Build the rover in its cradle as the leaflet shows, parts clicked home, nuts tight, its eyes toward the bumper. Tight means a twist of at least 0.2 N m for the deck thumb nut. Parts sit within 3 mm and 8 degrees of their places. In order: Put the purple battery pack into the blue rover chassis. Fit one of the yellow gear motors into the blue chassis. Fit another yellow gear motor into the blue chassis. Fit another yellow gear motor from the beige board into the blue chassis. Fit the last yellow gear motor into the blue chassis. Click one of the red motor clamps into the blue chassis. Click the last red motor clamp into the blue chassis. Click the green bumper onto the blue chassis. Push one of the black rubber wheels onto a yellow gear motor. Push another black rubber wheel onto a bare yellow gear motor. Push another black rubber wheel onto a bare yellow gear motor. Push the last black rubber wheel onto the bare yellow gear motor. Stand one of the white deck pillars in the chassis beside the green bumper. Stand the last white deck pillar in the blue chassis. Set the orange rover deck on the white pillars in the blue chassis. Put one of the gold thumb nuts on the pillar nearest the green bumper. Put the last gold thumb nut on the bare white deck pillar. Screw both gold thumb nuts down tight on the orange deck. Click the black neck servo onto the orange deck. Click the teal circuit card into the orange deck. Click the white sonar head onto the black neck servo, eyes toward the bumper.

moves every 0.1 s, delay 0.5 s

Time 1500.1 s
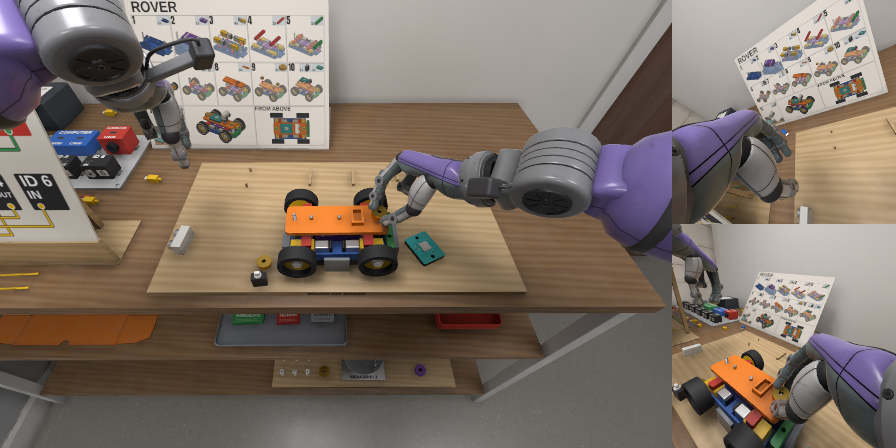C551 R521589329448585496465483592018t515527624i523556624m506565626r489543555e616540267 L446572342500600500541500409031t515476624i524431625m506430625r490460566e396526273 E500550

R461469491504493486500t500501500i500501500m500499500e474481533
R452478490506491483500r500499503e462481541
R446491489506491483500e452483544
R444503488506491483500e442488543
R446513488506491483500e440492537
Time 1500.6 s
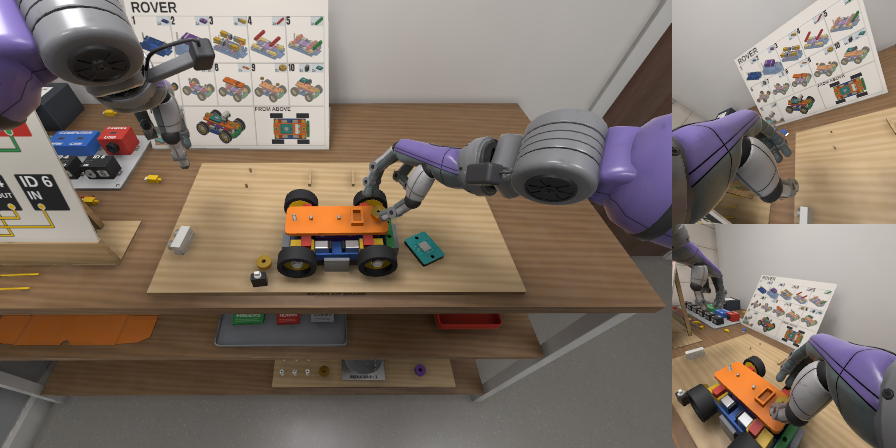C550 R517581329452588497462483591030t515524624i523568625m506570625r490541563e613535272 L446572342500600500541500409031t515476624i524431625m506430625r490460566e396526273 E500550

R452524489506491483500e440497530
R460535491506492484500e444503522
R467543492506492484500e446510517
R472547493506492485500e451516511
R482542495505494489500e464517506
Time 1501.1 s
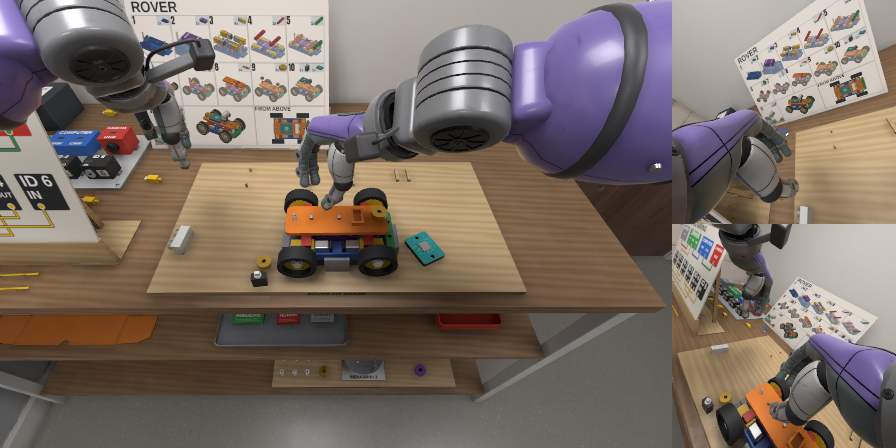C551 R492575323481598501444488582029t515525624i523569625m506569625r490540566e587527293 L446572342500600500541500409031t515476624i524431625m506430625r490460566e396526273 E500550

R490530498503496494500e479513502
R496520498e490509501
Re497503500
hold
hold
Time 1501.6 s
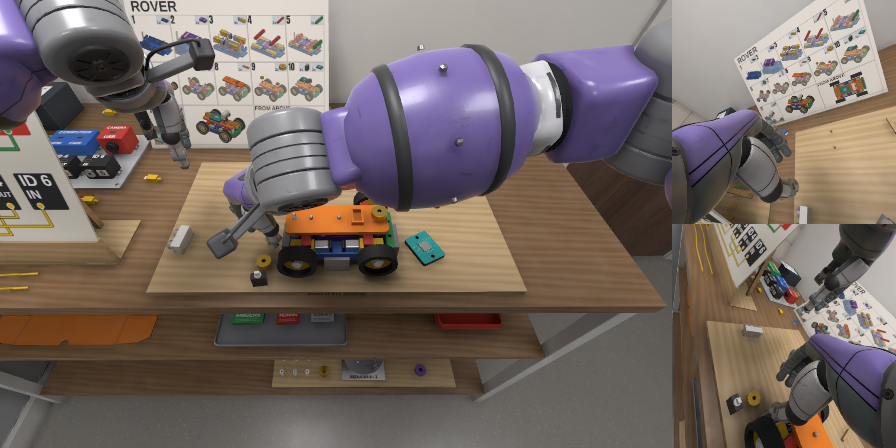C551 R475596319509599510430499572029t515525624i523569625m506569625r490540566e560532301 L446572342500600500541500409031t515476624i524431625m506430625r490460566e396526273 E500550

R500507500
R500514501t500502500i500497500m500497500
R500517501t500504500i500495500m500495500
R500515500t500504500m500495500
R500509500t500504500i500495500m500495500
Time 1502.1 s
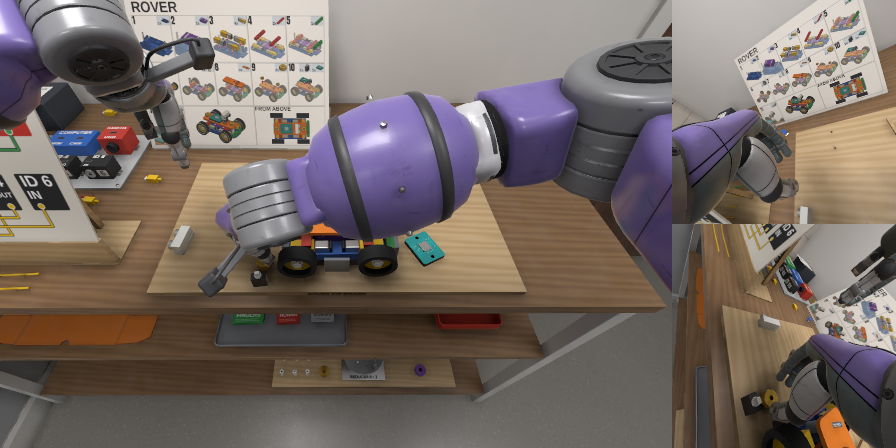C550 R473602319512599512429500570029t515525624i523569625m506569625r490540566e558535301 L446572342500600500541500409031t515476624i524431625m506430625r490460566e396526273 E500550

Rt500499500i500495500m500498500
Ri500495500m500500499
Ri500494500m500501500
R501502499i500494500
R501502499500500499500i500493499
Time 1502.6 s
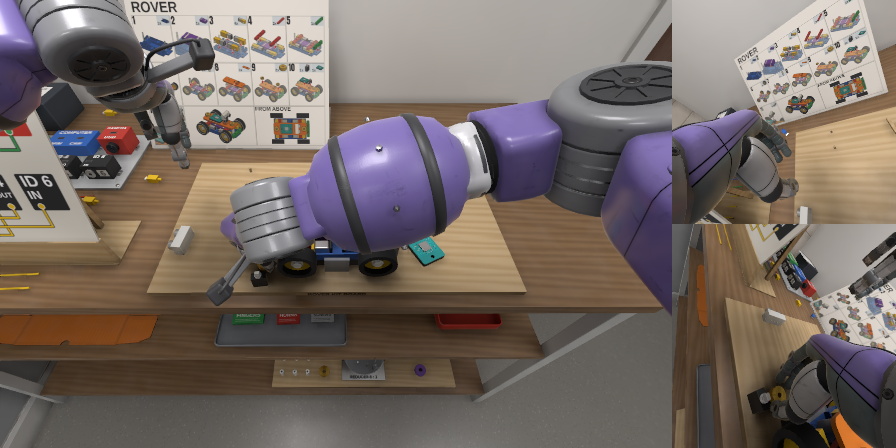C551 R473608319512599512429500570022t515528624i523565625m506565625r490540566e557539301 L446572342500600500541500409031t515476624i524431625m506430625r490460566e396526273 E500550

Rt500503500i500496499m500499500
R501501499t501509498i499494497m500496498r500500498
R501492499t501514497i498492497m500494498r500500497
R501481499500499500500t502515496i498491497m500494497
R501472500500496500500t501509498i499494498m500497499r500500497e506479501
